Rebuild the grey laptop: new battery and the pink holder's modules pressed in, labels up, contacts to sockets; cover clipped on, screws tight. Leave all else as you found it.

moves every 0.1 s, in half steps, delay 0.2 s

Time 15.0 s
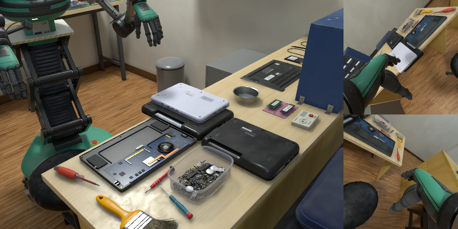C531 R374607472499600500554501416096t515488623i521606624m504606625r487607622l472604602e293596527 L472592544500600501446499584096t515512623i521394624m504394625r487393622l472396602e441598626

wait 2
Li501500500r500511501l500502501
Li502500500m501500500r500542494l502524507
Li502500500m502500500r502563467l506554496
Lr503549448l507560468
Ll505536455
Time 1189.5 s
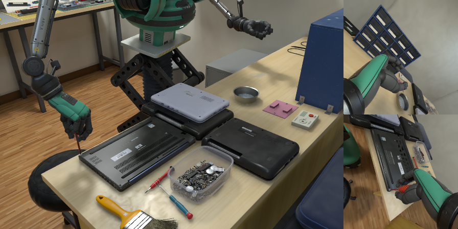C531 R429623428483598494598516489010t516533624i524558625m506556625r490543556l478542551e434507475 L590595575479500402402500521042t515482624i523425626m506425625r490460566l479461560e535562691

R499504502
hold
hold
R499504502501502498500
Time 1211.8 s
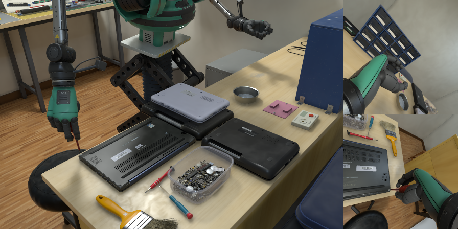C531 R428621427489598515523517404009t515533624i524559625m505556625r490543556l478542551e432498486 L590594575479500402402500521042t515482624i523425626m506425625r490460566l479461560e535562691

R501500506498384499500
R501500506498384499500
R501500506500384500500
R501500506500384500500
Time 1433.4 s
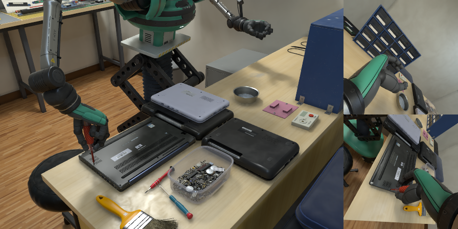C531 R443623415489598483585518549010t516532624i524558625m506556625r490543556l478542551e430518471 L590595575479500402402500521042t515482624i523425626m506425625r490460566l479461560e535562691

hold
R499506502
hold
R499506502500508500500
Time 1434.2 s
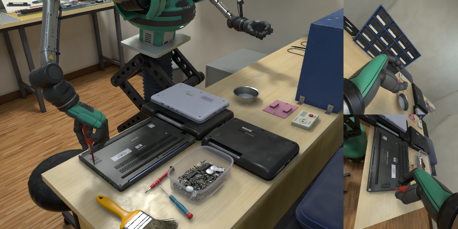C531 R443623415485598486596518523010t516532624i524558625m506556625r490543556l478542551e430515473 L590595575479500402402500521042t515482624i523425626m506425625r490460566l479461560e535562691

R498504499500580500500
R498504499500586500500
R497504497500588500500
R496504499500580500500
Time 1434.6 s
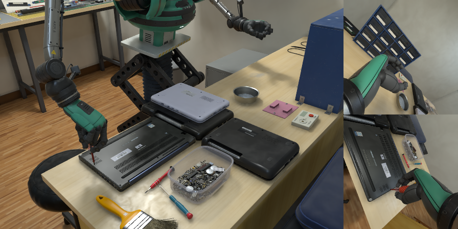C531 R442623415480598495596518476010t516532624i524558625m506556625r490543556l478542551e430510475 L590595575479500402402500521042t515482624i523425626m506425625r490460566l479461560e535562691

R497506500502568501500
R499506502502546501500
R499506502500522500500
hold
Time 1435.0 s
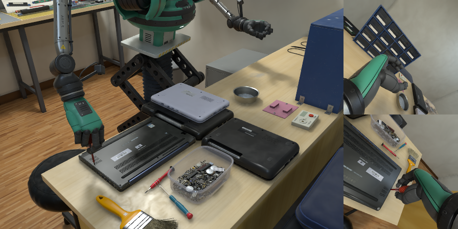C531 R442623415481598506568518428010t516532624i524558625m506556625r490543556l478542551e433505477 L590594575479500402402500521042t515482624i523425626m506425625r490460566l479461560e535562691

hold
hold
R502494501
R502484501500492500500
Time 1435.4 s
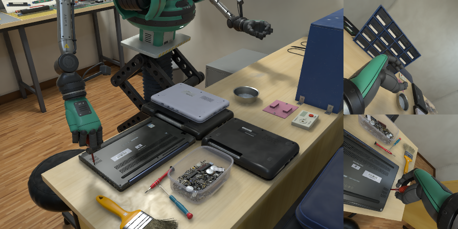C531 R442623415481598508560517422010t516532624i524558625m506556625r490543556l478542551e434504477 L590594575479500402402500521042t515482624i523425626m506425625r490460566l479461560e535562691

R500484500500456500500
R502490501500414500500
R502498504500392500500
R500500503498388499500
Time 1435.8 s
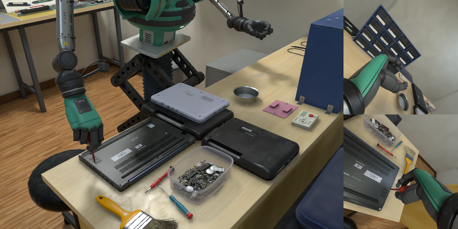C531 R442621415480598505570518431010t516532624i524558625m506556625r490543556l478542551e434503478 L590595575479500402402500521042t515482624i523425626m506425625r490460566l479461560e535562691

R500500503498388499500
R499500504500388500500
R499500504500390500500
R497500503500390500500
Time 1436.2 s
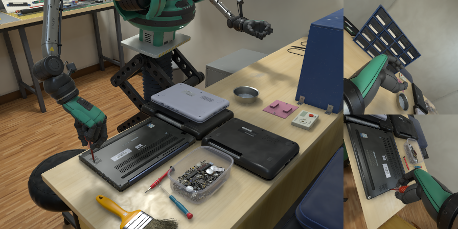C531 R443621415483598489598518502010t516532624i524558625m506556625r490543556l478542551e430511475 L590594575479500402402500521042t515482624i523425626m506425625r490460566l479461560e535562691

R496500502498388499500
R496500502498388499500
R496500502499390502500
R496500502499390502500
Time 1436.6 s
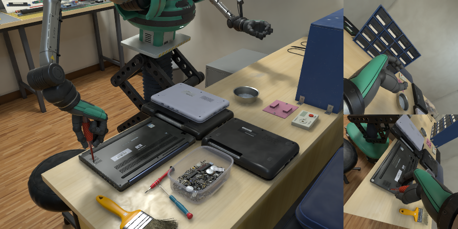C531 R442621415496598480566517573010t516532624i524558625m506556625r490543556l478542551e431519470 L590594575478500402402500522042t515482624i523425626m506425625r490460566l479461560e535562691

R496500499500388500500
R496500499500388500500
R497500497497388500500
R497500497497388500500
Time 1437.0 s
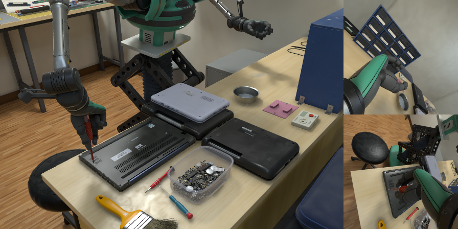C531 R442621416513598483493518598010t516532624i524558625m506556625r490543556l478542551e433523467 L590594575479500402402500521042t515482624i523425626m506425625r490460566l479461560e535562691

R497498497497390500500
R500498497498390499500
R500498497498390499500
R500500497500390500500
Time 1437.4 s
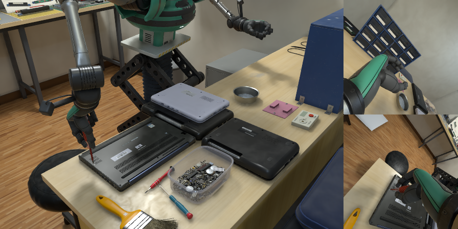C531 R441621416521598497424518562010t516532624i524558625m506556625r490543556l478542551e434519467 L590594575479500402402500521042t515482624i523425626m506425625r490460566l479461560e535562691

R500500497497388500500
R501500496497388500500
R503500497498390499500
R504502498498398499500
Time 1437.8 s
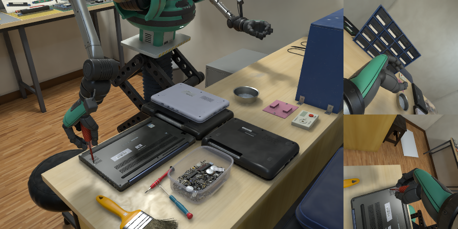C531 R441621415517598514403519487010t516532624i524558625m506556625r490543556l478542551e434512471 L590595575479500402402500521042t515482624i523425626m506425625r490460566l479461560e535562691

R503500500498436499500
R500500500500476500500
hold
R500500500t501517495
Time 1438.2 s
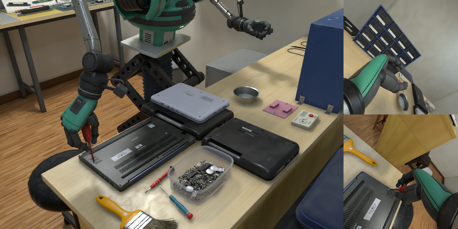C531 R441621415504598522433519429010t516532624i524558625m506556625r490543556l478542551e433506476 L590594575479500402402500521042t515482624i523425626m506425625r490460566l479461560e535562691

hold
R500502500
R501508498
R501510498
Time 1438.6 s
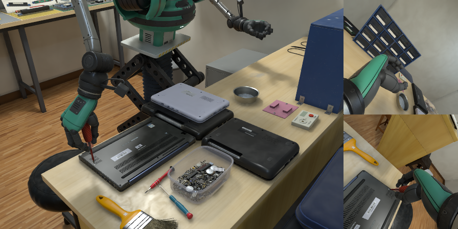C531 R441621415504597522434519428010t516533624i524559625m506556625r490543556l478542551e433506476 L590595575479500402402500521042t515482624i523425626m506425625r490460566l479461560e535562691

R501508498
hold
hold
hold
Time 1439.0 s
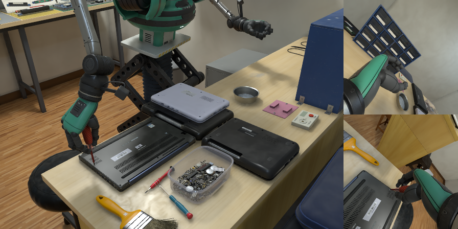C531 R441623415504597522434519428010t516533624i524559625m506556625r490543556l478542551e433507475 L590595575479500402402500521042t515482624i523425626m506425625r490460566l479461560e535562691

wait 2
R500500503500508500500
R500502503500522500500
R500504503500540500500
R500504503500556500500
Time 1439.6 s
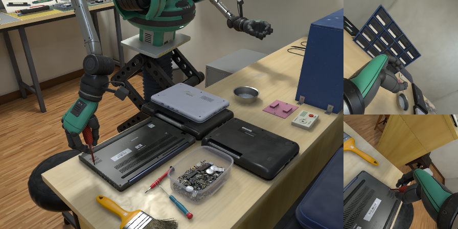C531 R441623415505598522431519431010t516533624i524559625m506556625r490543556l478542551e433508475 L590595575479500402402500521042t515482624i523425626m506425625r490460566l479461560e535562691

R499504502500570500500
R499504502503580500500
R500506503503586500500
R499504504502588501500
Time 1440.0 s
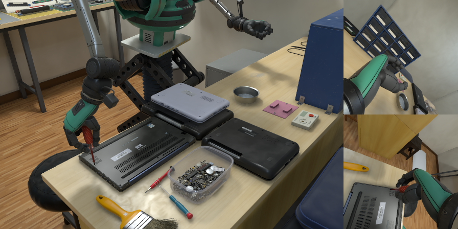C531 R441623415513598517408518466010t516533624i524559625m506556625r490543556l478542551e434510472 L590595575479500402402500521042t515482624i523425626m506425625r490460566l479461560e535562691

R499504504502580501500
R500506503503568500500
R500506503501546498500
R500506500500522500500
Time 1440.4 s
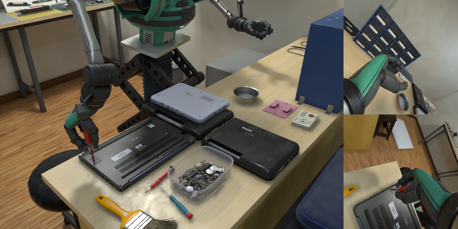C531 R441623416520598507404518523010t516533624i524559625m506556625r490543556l478542551e434516469 L590595575479500402402500521042t515482624i523425626m506425625r490460566l479461560e535562691

R500506500
hold
hold
R500506500501508498500
R500504500501522498500
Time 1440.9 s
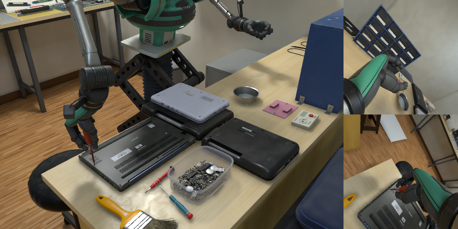C531 R442623416521598503409518538010t516533624i524559625m506556625r490543556l478542551e434518468 L590595575479500402402500521042t515482624i523425626m506425625r490460566l479461560e535562691

R500504503502540501500
R500506503502554501500
R500506503500570500500
R500504503501582498500
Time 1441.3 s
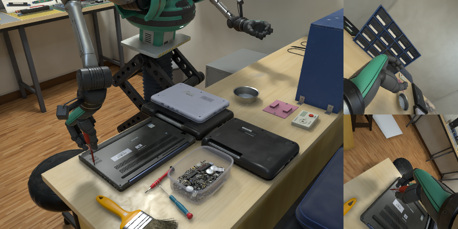C531 R442623416522598500416518551010t516533624i524559625m506556625r490543556l478542551e434520467 L590595575479500402402500521042t515482624i523425626m506425625r490460566l479461560e535562691

R502506501503588500500
R503506500503588500500
R502506501502580501500
R502504501500566500500
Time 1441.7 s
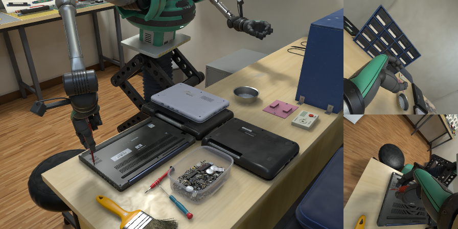C531 R442623416519598489456518588010t516533624i524559625m506556625r490543556l478542551e433523466 L590595575479500402402500521042t515482624i523425626m506425625r490460566l479461560e535562691

R500504500501546498500t503516495
R498504499501522498500
hold
hold
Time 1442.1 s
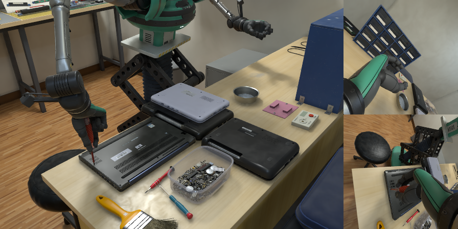C531 R442623416511598482501518598010t516533624i524559625m506556625r490543556l478542551e432524467 L590595575479500402402500521042t515482624i523425626m506425625r490460566l479461560e535562691

R500504500500508500500
R500506500502524501500
R500506500502540501500
R500506500500556500500
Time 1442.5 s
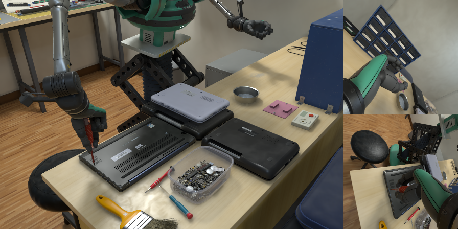C531 R442623416511598481506518598010t516533624i524559625m506556625r490543556l478542551e432524467 L590595575479500402402500521042t515482624i523425626m506425625r490460566l479461560e535562691

R500504500500570500500
R501506498500582500500
R501506498500586500500
R501504498500588500500
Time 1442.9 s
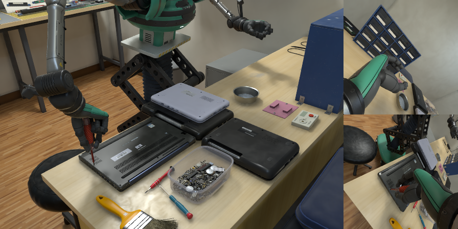C531 R442623416503598478542518589010t516533624i524559625m506556625r490543556l478542551e431522468 L590595575479500402402500521042t515482624i523425626m506425625r490460566l479461560e535562691

R501504498501580498500
R500506500501568498500
R500506500500546500500
R499506502502522501500
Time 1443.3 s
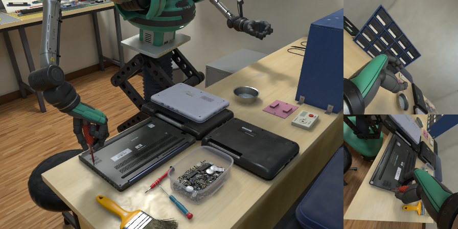C531 R442623415490598480585518549010t516533624i524559625m506556625r490543556l478542551e430517472 L590595575479500402402500521042t515482624i523425626m506425625r490460566l479461560e535562691

hold
hold
R498506499500502500500
R500506500500516500500
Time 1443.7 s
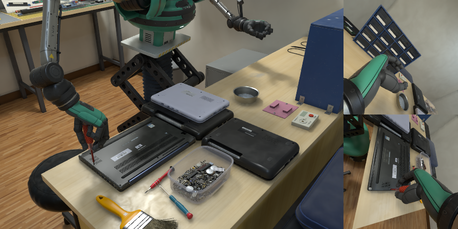C531 R442623416486598483594519530010t516533624i524559625m506556625r490543556l478542551e429515473 L590595575479500402402500521042t515482624i523425626m506425625r490460566l479461560e535562691

R500504500500532500500
R500504497501548498500
R500506497501562498500
R501506496502576501500
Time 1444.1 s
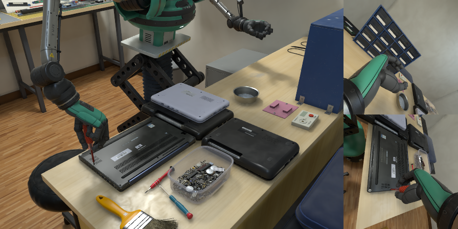C531 R442623416484598485596519519010t516533624i524559625m506556625r490543556l478542551e429513474 L590595575479500402402500521042t515482624i523425626m506425625r490460566l479461560e535562691

R500504497502584501500
R500504497500588500500
R500506497500586500500
R500506497500574500500
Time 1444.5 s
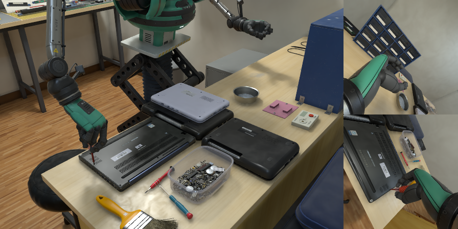C531 R442623415479598495593519469010t516533624i524558625m506556625r490543556l478542551e431508476 L590595575479500402402500521042t515482624i523425626m506425625r490460566l479461560e535562691

R500506500501558498500
R500506500501534498500
hold
R502506501500502500500
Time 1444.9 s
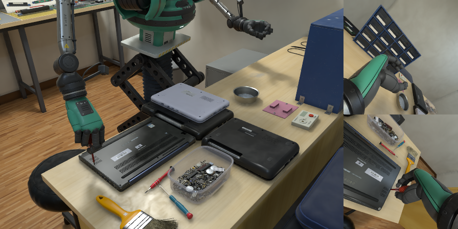C531 R442623415479598506564518426010t516532624i524558625m506556625r490543556l478542551e434504477 L590595575479500402402500521042t515482624i523425626m506425625r490460566l479461560e535562691

hold
hold
R500494500
R500484500501492498500
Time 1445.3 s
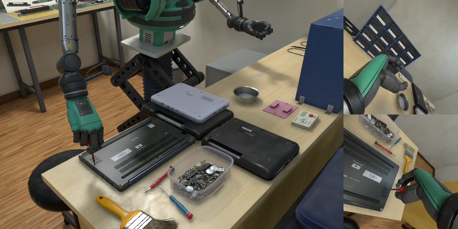C531 R442623415479598507560518422010t516533624i524558625m506556625r490543556l478542551e435503477 L590594575479500402402500521042t515482624i523425626m506425625r490460566l479461560e535562691

R501484498500456500500
R502490501498414499500
R501498506498392499500
R499500504498388499500
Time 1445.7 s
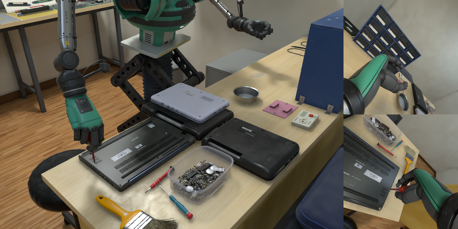C531 R443621415479598505570519431010t516533624i524559625m506556625r490543556l478542551e435503478 L590595575479500402402500521042t515482624i523425626m506425625r490460566l479461560e535562691

R497500503500388500500
R499500502500388500500
R499500504500390500500t501517494
R497500503500390500500
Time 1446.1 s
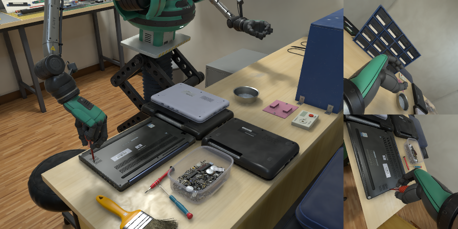C531 R442621415482598488598518501010t516533624i524559625m506556625r490543556l478542551e430510475 L590594575479500402402500521042t515482624i523425626m506425625r490460566l479461560e535562691

R496500502500388500500
R494500501500388500500
R496500502498388499500
R494500501498388499500
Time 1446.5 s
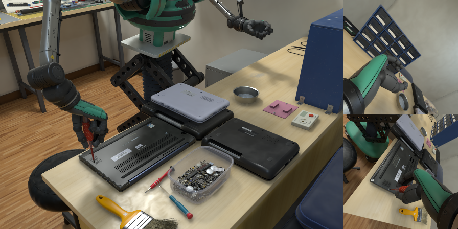C531 R442621415497598479567518572010t516533624i524559625m506556625r490543556l478542551e430518470 L590594575478500402402500522042t515482624i523425626m506425625r490460566l479461560e535562691

R496500499499388502500
R497500497499390502500
R497500497499390502500
R497500497497388500500
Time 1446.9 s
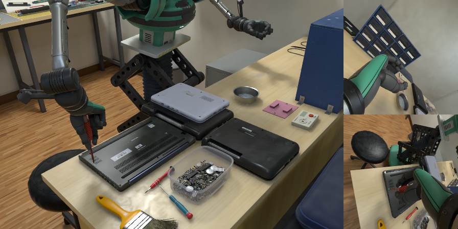C531 R442621416514598483493518598010t516533624i524559625m506556625r490543556l478542551e432523467 L590594575479500402402500521042t515482624i523425626m506425625r490460566l479461560e535562691

R498498496497388500500
R498498496498388499500
R498498496498390499500
R500500497497390500500
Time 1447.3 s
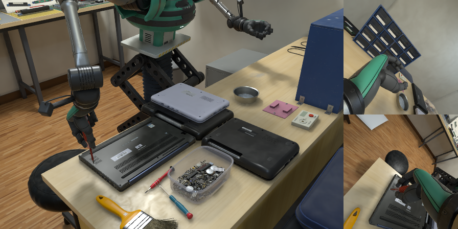C531 R441621416522597498424519562010t516533624i524559625m506556625r490543556l478542551e434520467 L590594575479500402402500521042t515482624i523425626m506425625r490460566l479461560e535562691

R503500497497390500500
R503500497497390500500
R503500497498390499500
R503500500498396499500
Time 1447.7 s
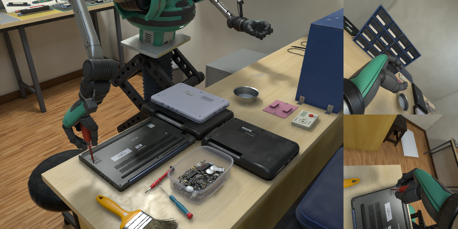C531 R441621415517597515403519487010t516533624i524559625m506556625r490543556l478542551e434512471 L590594575479500402402500521042t515482624i523425626m506425625r490460566l479461560e535562691

R503500500498434499500
hold
hold
hold
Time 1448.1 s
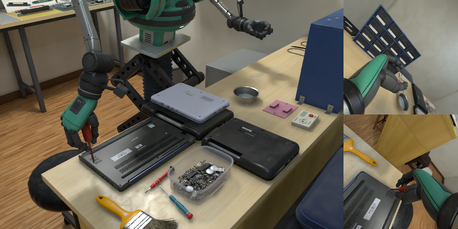C531 R441621415504597522433519428010t516533624i524559625m506556625r490543556l478542551e433507476 L590594575479500402402500521042t515482624i523425626m506425625r490460566l479461560e535562691

R500502500500500500500
R500506500
R500508500
R501508498
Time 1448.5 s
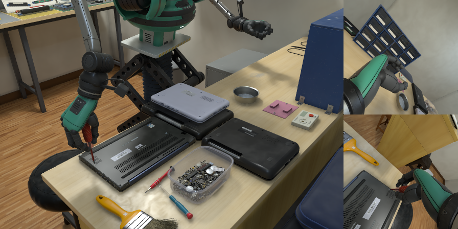C531 R441621415504597522434519428010t516533624i524559625m506556625r490543556l478542551e433507476 L590595575479500402402500521042t515482624i523425626m506425625r490460566l479461560e535562691

hold
R500500500
hold
hold
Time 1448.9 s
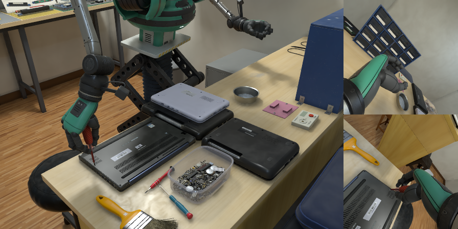C531 R441623415504597522434519428010t516533624i524559625m506556625r490543556l478542551e433508475 L590595575479500402402500521042t515482624i523425626m506425625r490460566l479461560e535562691

R500500500500502500500
R499502502500516500500
R499504502500532500500
R499506504500548500500
R499506504502562501500
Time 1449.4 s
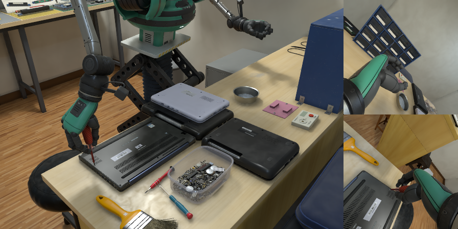C531 R441623415505597522431519430010t516533624i524559625m506556625r490543556l478542551e433508475 L590594575479500402402500521042t515482624i523425626m506425625r490460566l479461560e535562691

R499504504502576501500
R497506503503584500500
R499506504503588500500
R499506504503586500500
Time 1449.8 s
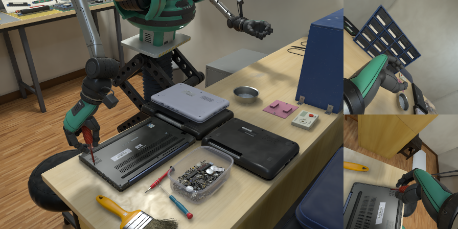C531 R441623415513598517408519466010t516533624i524559625m506556625r490543556l478542551e434511472 L590595575479500402402500521042t515482624i523425626m506425625r490460566l479461560e535562691

R500506503502574501500
R500504503502558501500
R500504503503534500500
hold
